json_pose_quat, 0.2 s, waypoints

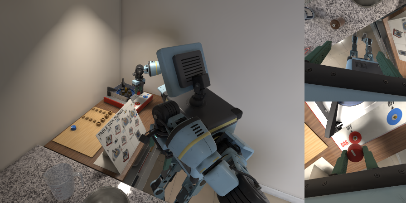R 67 -653 1073, 0 -1 -100, -93 -37 1, 36. L 326 166 1287, 0 0 -100, 0 -100 0, 110. Base. Camera 596 539 1825, -42 -73 -54, -89 44 10
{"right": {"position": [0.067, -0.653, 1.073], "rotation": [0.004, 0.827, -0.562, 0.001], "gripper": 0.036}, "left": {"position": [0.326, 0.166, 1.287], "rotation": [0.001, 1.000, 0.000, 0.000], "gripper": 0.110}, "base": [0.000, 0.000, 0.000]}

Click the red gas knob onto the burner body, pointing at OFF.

{"right": {"position": [0.067, -0.653, 1.055], "gripper": 0.000}}
